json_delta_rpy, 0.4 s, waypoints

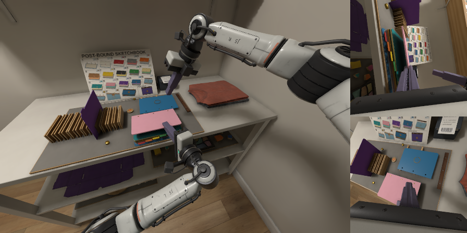R 626 -11 177, 20 40 -89, 37 -87 -31, 0. L 516 8 71, 90 42 -13, 13 3 99, 3. Base. Camera 154 -6 438, 75 -5 -66, -7 -100 0

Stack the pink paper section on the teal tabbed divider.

{"right": {"position": {"x": -0.1, "y": 0.0, "z": 0.0}}, "left": {"position": {"x": 0.3, "y": -0.2, "z": -5.3}, "rotation": {"roll": 0.0, "pitch": -0.1, "yaw": 0.0}, "grip": 0.00}, "base": {"forward": 0.1, "left": 0.0, "turn_left": 0.0}}
